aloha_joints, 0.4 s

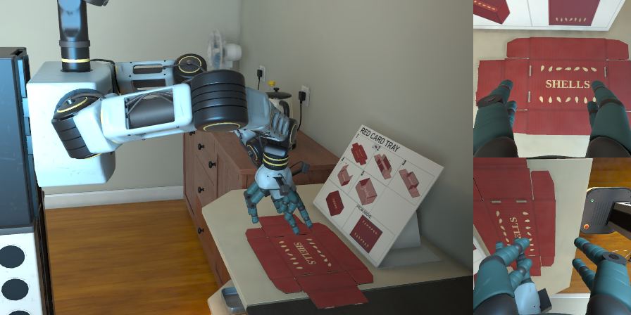R joints 112 35 -125 99 -68 58 52, 484 -124 151, 0 17 -98, -100 0 0, 65, tips 19 -41 131, 19 40 131, -19 40 131, -19 -40 131. L joints 99 -4 -127 69 -94 52 -10, 581 -37 94, 42 0 -91, 1 -100 0, 112, tips 19 66 131, 19 -66 131, -19 -66 131, -19 66 131. Torso joints 672. Base. Camera 121 -1181 658, 24 92 -31, 97 -25 3
[1.733, -0.077, -2.213, 1.198, -1.633, 0.902, -0.176, 1.00, 0.019, 0.066, 0.131, 0.019, -0.066, 0.131, -0.019, -0.066, 0.131, -0.019, 0.066, 0.131, 1.955, 0.618, -2.182, 1.728, -1.185, 1.020, 0.907, 0.58, 0.019, -0.041, 0.131, 0.019, 0.040, 0.131, -0.019, 0.040, 0.131, -0.019, -0.040, 0.131, 0.672, 0.000, 0.000, 0.000]

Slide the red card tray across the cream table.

[1.563, -0.102, -2.206, 1.027, -1.606, 0.885, -0.314, 1.00, 0.019, 0.066, 0.131, 0.019, -0.066, 0.131, -0.019, -0.066, 0.131, -0.019, 0.066, 0.131, 1.953, 0.616, -2.183, 1.726, -1.187, 1.018, 0.907, 0.58, 0.019, -0.041, 0.131, 0.019, 0.041, 0.131, -0.019, 0.041, 0.131, -0.019, -0.041, 0.131, 0.673, 0.000, 0.000, 0.000]
